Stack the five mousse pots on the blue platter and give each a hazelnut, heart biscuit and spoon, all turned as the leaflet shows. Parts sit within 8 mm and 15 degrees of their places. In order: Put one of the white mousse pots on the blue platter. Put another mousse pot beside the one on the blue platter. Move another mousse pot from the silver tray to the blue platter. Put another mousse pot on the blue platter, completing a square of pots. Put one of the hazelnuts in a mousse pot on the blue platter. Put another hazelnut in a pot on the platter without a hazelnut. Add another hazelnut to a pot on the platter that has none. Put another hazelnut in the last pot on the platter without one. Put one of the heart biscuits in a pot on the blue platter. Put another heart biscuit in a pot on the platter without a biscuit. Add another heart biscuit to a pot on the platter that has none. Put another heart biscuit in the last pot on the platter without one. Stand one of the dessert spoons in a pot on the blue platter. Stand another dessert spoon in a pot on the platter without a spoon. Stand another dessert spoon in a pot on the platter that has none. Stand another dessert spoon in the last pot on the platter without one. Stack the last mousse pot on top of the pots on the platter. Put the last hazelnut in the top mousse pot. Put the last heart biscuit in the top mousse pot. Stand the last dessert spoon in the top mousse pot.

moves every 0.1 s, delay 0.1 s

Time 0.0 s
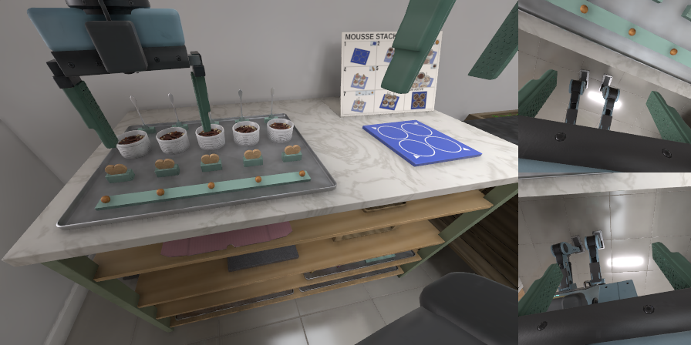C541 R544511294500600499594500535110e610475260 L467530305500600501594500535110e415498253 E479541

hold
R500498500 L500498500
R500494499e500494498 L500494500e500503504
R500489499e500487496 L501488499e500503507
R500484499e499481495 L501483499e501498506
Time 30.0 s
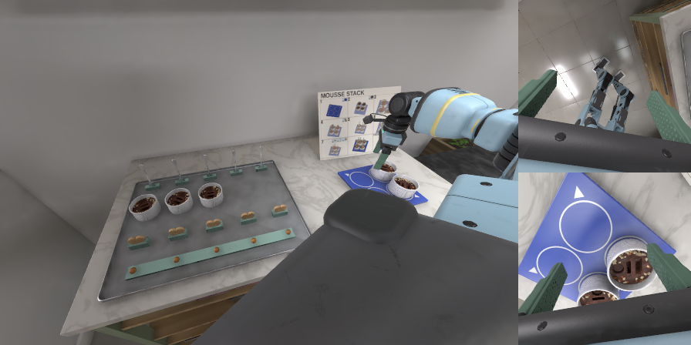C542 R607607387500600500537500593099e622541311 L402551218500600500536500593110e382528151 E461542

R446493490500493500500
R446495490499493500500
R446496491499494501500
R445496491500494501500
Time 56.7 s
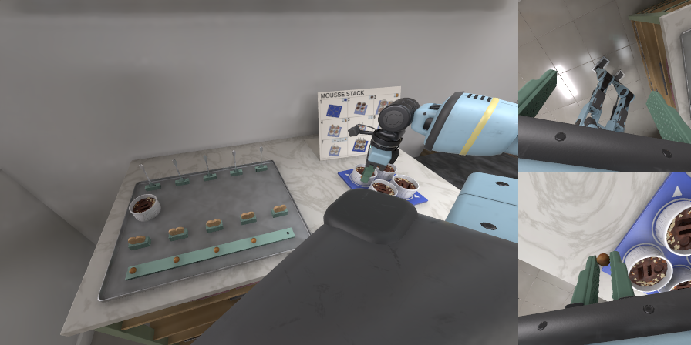C542 R591602358500600500548500588015e632536293 L402551218500600500536500593110e382528151 E461542

R552500517e503499493
R552503516e501499497
R552506515e500501500
R551512513e499503504
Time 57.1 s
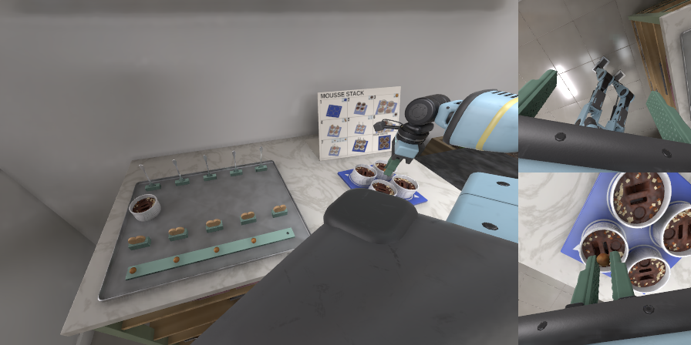C542 R614603365500600500548500588015e633536291 L402551218500600500536500593110e382528151 E461542

R546519511e498504507
R537524509e497506509
R523525506
R510521503
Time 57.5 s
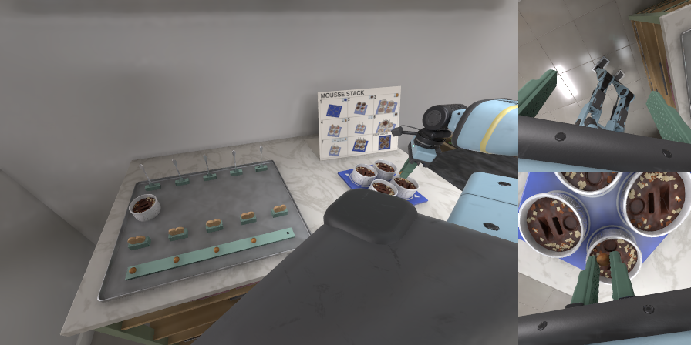C542 R630613369500600500548500588015e632538294 L402551218500600500536500593110e382528150 E461542

R503512501
hold
hold
R499500499
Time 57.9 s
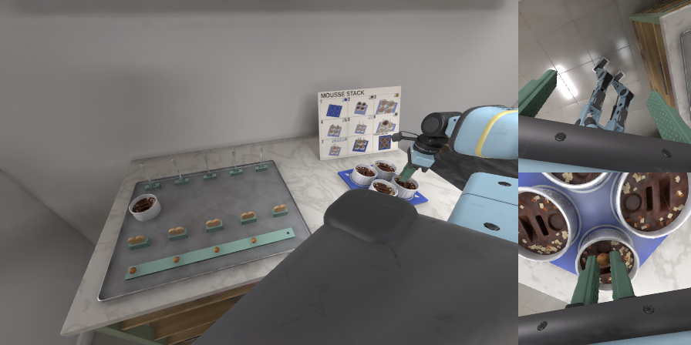C542 R631616369500600501548500588015e632538295 L402551218500600500536500593110e382528151 E461542

hold
R500501500
R500507501499500500500
R499512501
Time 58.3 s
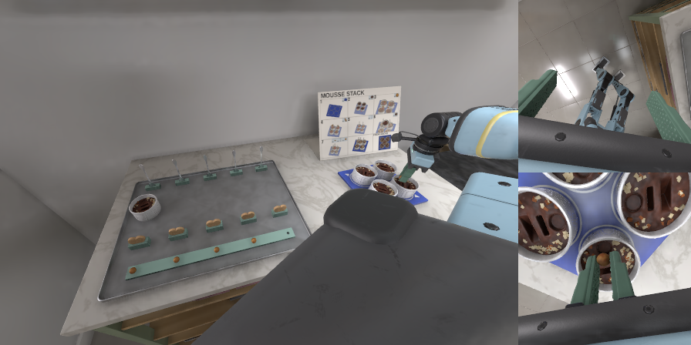C542 R631617369500600500548500588015e631538296 L402551218500600500536500593110e382528151 E461542

R499512501
R499509501
hold
R500501500
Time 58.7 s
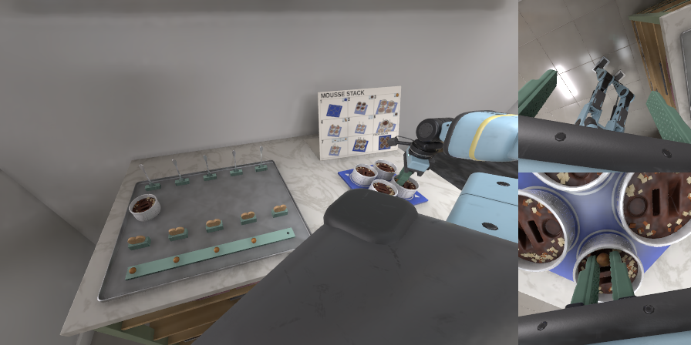C542 R631621370500600500548500588015e631539297 L402551218500600500536500593110e382528150 E461542

hold
hold
R500500500500500500510
R500500500500500500505
hold
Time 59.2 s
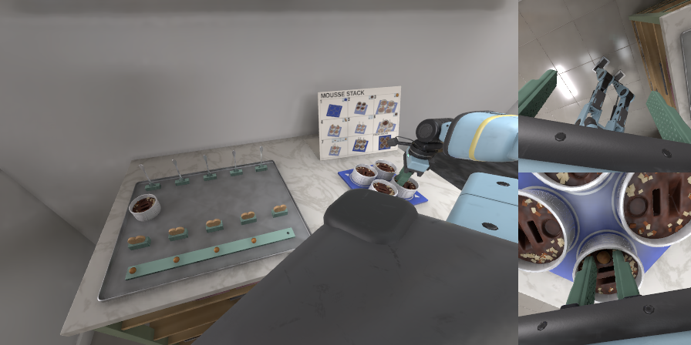C542 R631621370500600500548500588023e631539297 L402551218500600500536500593110e382528151 E461542

hold
hold
hold
R500492500
R499482500
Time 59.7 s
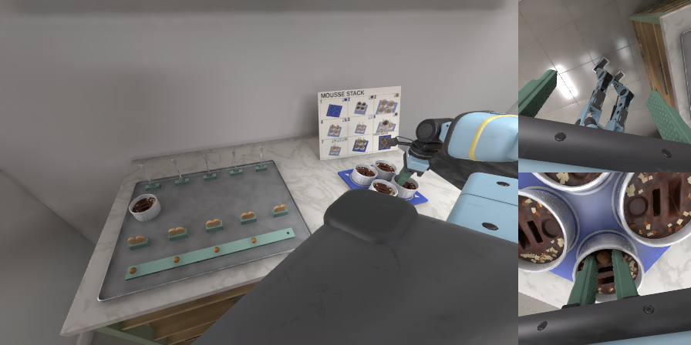C542 R631620370500600500548500588020e631539296 L402551218500600500536500593110e382528150 E461542

R496474498500503500500
R489469497500506500500
R476467494500509500500
R461469492500510500500e504497490
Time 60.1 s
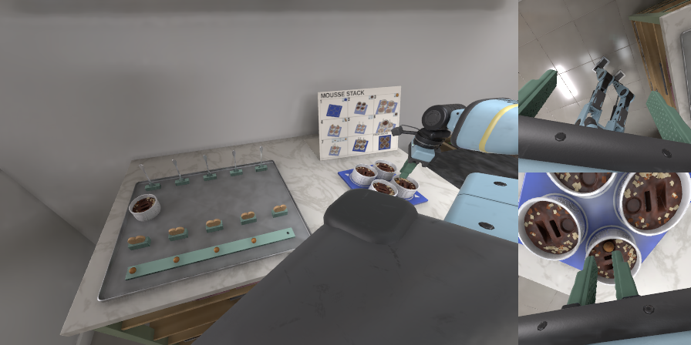C542 R625607368500600500555500584020e632536293 L402551218500600500536500593110e382528151 E461542

R453477489500511500500
R448484488500511501508
R447491486499511501500
R446494485499511501500
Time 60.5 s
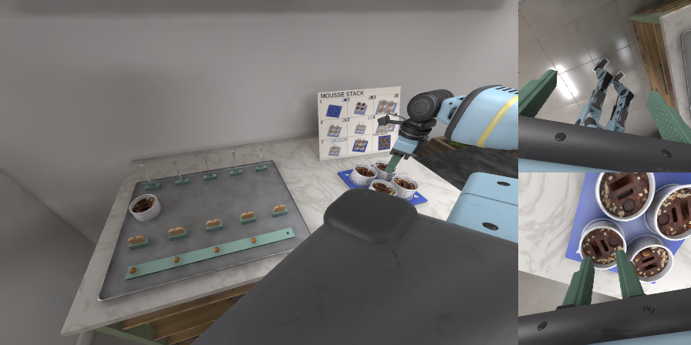C542 R604599363500600500568500573028e633535291 L402551218500600500536500593110e382528151 E461542

R445497485500511501500
R445500484500511501500e495505513
R446502483499511500500e494508516
R446503482499511500500
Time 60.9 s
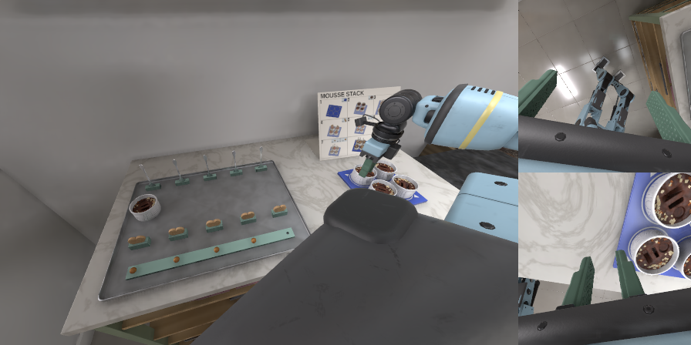C542 R580598356500600500579499561028e630537297 L402551218500600500536500593110e382528151 E461542

R446505481500511501500
R447506481500511501500
R448508480500511501500
R448509479500511501500
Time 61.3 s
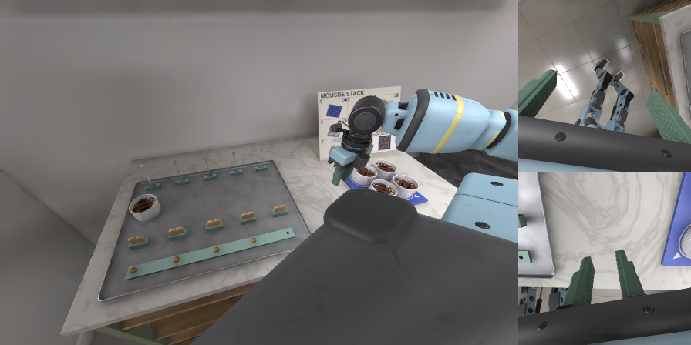C542 R557601347500600500588500547028e624540308 L402551218500600500536500593110e382528151 E461542

R448509478500511501500
R449510477499511500500
R450512477499511500500
R450513477500511501500e463517532
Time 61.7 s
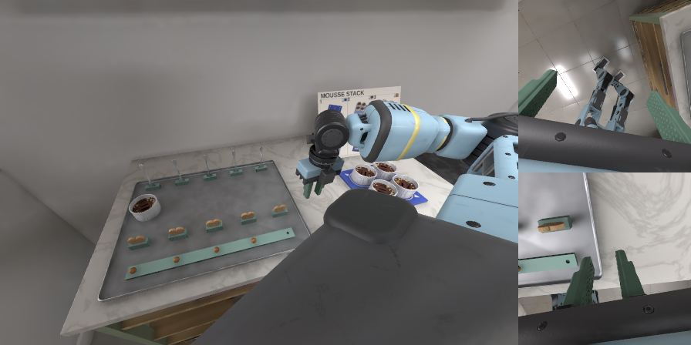C542 R535605337501600500595499532028e611547323 L402551218500600500536500593110e382528151 E461542

R451514475500511501500
R451514475500511500500
R452517474500512500500
R454519475500512501500
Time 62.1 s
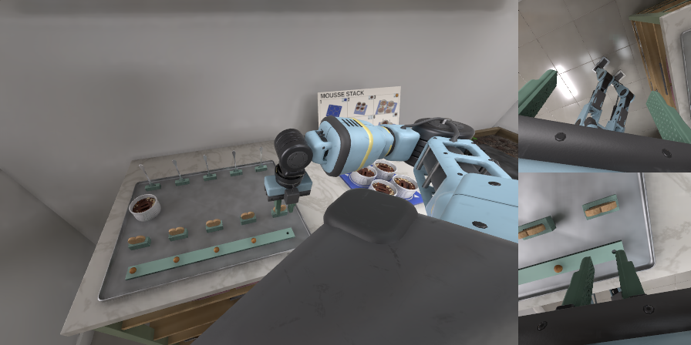C542 R514612326501600500599499516028e590556336 L402551218500600500536500593110e382528151 E461542

R458521476500510501500
R463522478500509501500e457519509
R475521484
R486518492500502500500
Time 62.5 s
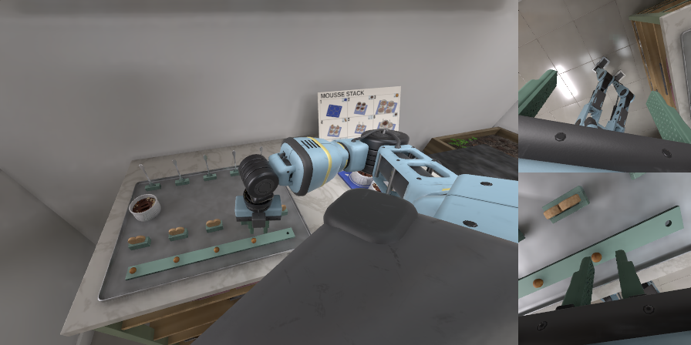C542 R499621317500600500600500503028e573565340 L402551218500600500536500593110e382528151 E461542

R494511497
hold
hold
R501507501
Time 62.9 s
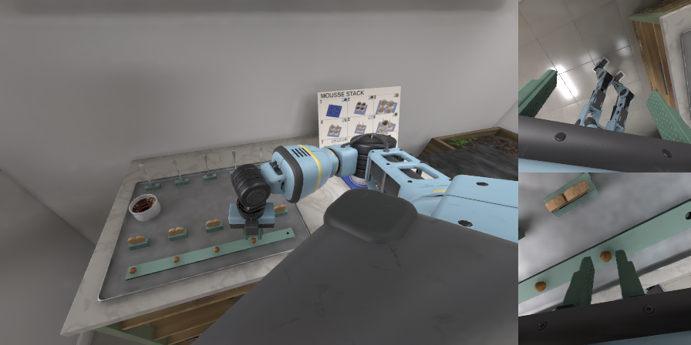C542 R497623316500600500600500502028e570566340 L402551218500600500536500593110e382528151 E461542

R501514501
R501514501
R500509501
R500505500500500501500
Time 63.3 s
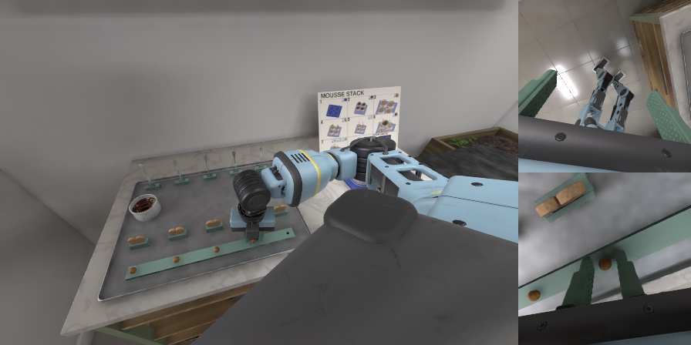C542 R497629316500600500600500503028e571569339 L402551218500600500536500593110e382528151 E461542

hold
R500500500
R500500500500500500483
hold
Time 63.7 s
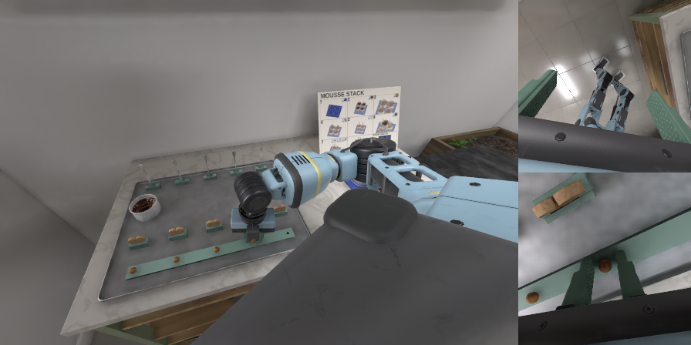C542 R497629316499600500600501503021e571569339 L402551218500600500536500593110e382528151 E461542

hold
hold
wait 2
R500494500
R501487501
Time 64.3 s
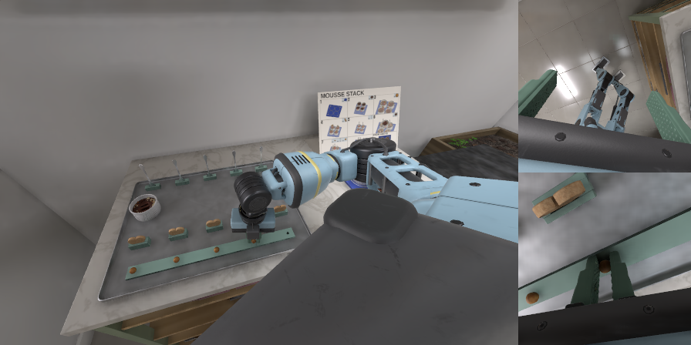C542 R497628316500600500600500503015e571568339 L402551218500600500536500593110e382528151 E461542

R506481504500501500500
R514478508500502500500
R527476515500504500500
R538475521500505500500
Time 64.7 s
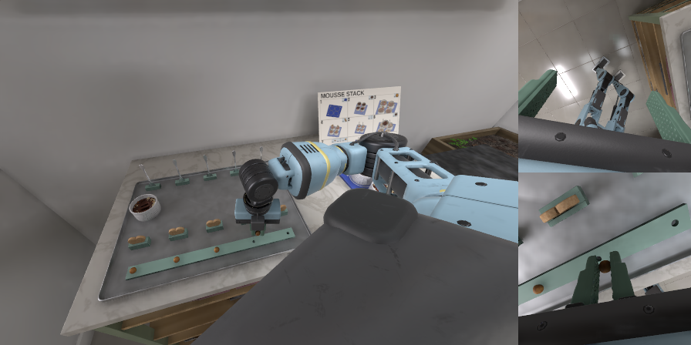C542 R504619320499600500600501499015e579563339 L402551218500600500536500593110e382528151 E461542

R545478524500505500500
R547481525500506499500
R548484525500506499500
R548486526500505499500
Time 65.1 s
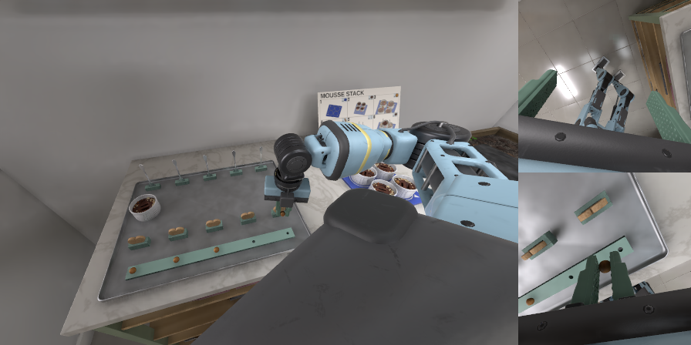C542 R523610331500600500600501491015e601553330 L402551218500600500536500593110e382528150 E461542

R549487526500505500500
R550488526500506500500
R550490526500506499500
R549491527500505499500
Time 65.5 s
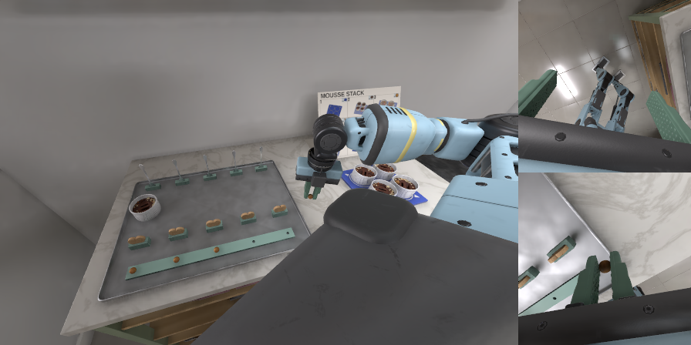C542 R545605342500600500598500482015e618543316 L402551218500600500536500593110e382528151 E461542

R549491527500505500500e521488473
R550492527500506500500e519491474
R550494526500506500500e515491477
R550495526500505499500e511493482
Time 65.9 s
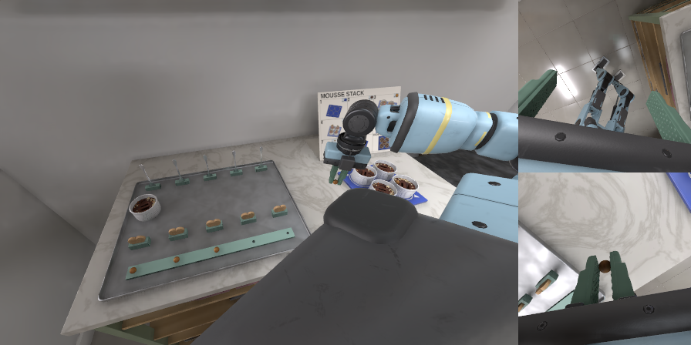C542 R566602354499600500597501474015e626538305 L402551218500600500536500593110e382528151 E461542

R550496526500505499500e508496486
R550496527501506499500e506495489
R550500527501506499500e503497494
R550501527500506500500e501500498
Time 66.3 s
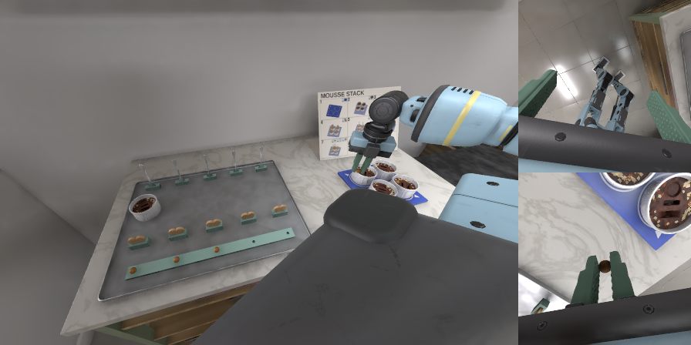C542 R588601366500600500594500466015e629536300 L402551218500600500536500593110e382528151 E461542

R549503526500505500500e499502502
R549505526501505499500e497504507
R549509526501506499500
R547513525500506499500
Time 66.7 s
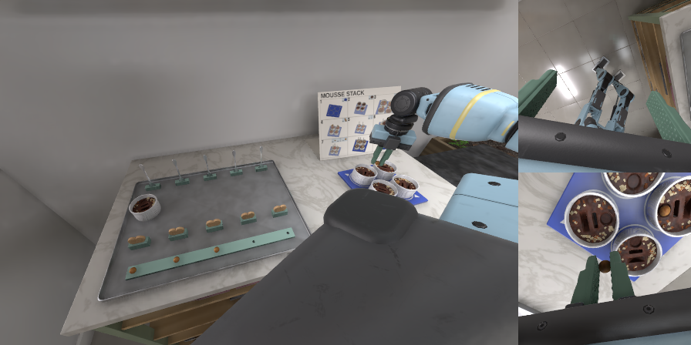C542 R610603378499600500591500458015e627538303 L402551218500600500536500593110e382528151 E461542

R542520523500505499500
R534525520500504499500
R521526513
R510522506501501499500
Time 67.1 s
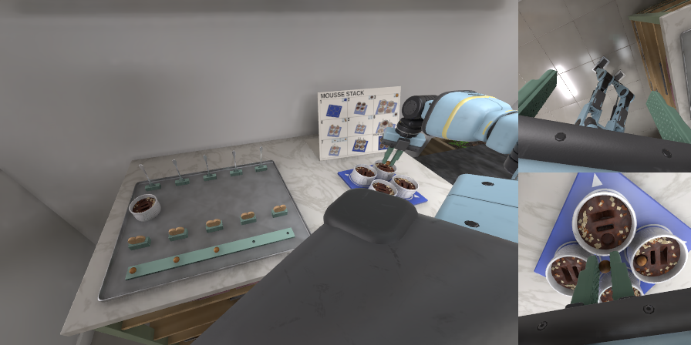C542 R625613386500600499588500453015e622542310 L402551218500600500536500593110e382528150 E461542

R503513502
hold
hold
hold
R500507500500499501500
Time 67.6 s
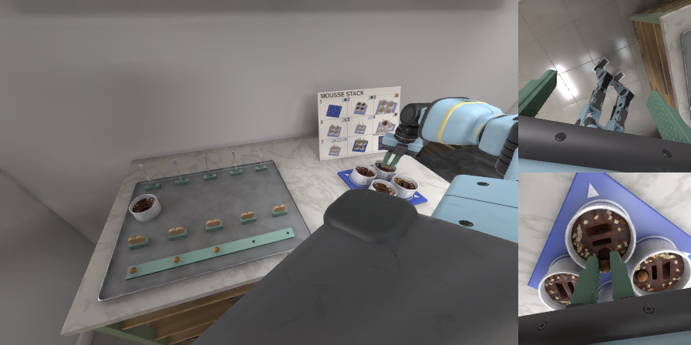C542 R626616386501600500588500453015e622542311 L402551218500600500536500593110e382528151 E461542

R500513501
R500513501500499500500
R500509501
R500504500
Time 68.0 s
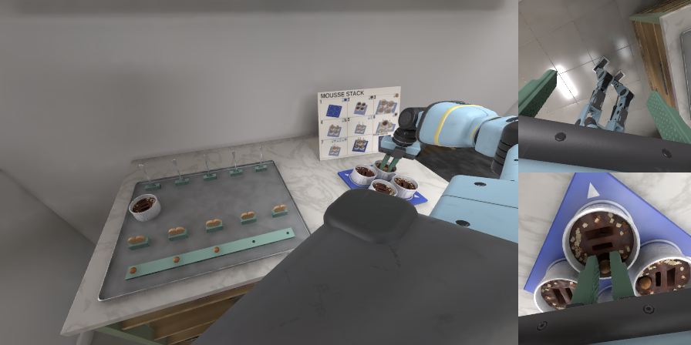C542 R626621387500600500589500454015e621543313 L402551218500600500536500593110e382528150 E461542

hold
hold
hold
R500500500500500500510
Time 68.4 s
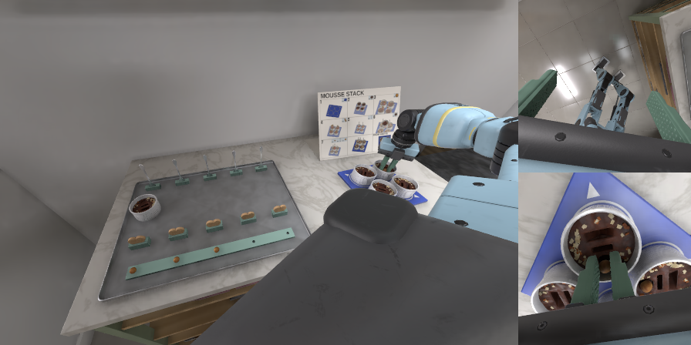C542 R626621387500600500589500454015e621543313 L402551218500600500536500593110e382528151 E461542

R500500500500500500505
hold
hold
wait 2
R500492500
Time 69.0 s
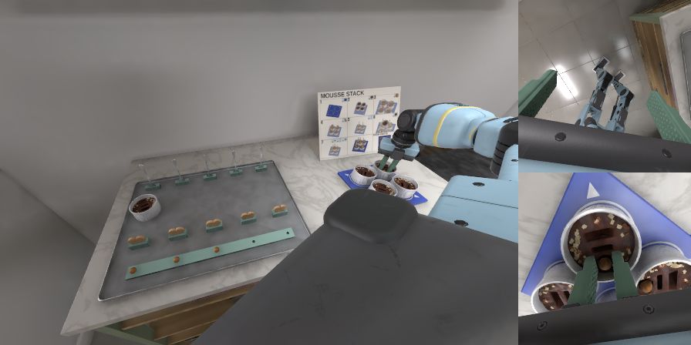C542 R626621387500600500589500454020e621543313 L402551218500600500536500593110e382528151 E461542

R499483500
R496475498500499500500
R490470495499498501500
R479468489499497500500
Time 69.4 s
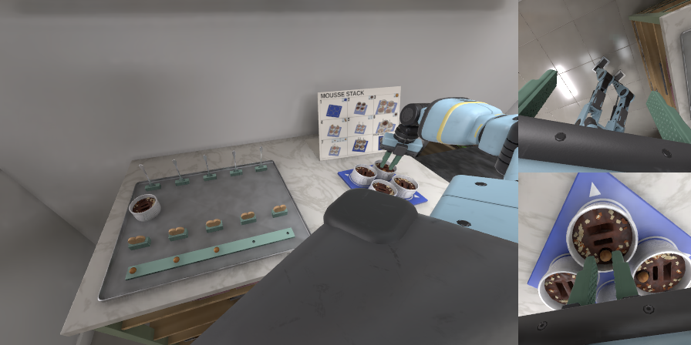C542 R624613386500600500589500455020e623541310 L402551218500600500536500593110e382528151 E461542

R467470484500496500500
R459476480500495500500e510494484
R455482477500495500508e508497487
R453488477500496500500e506497489
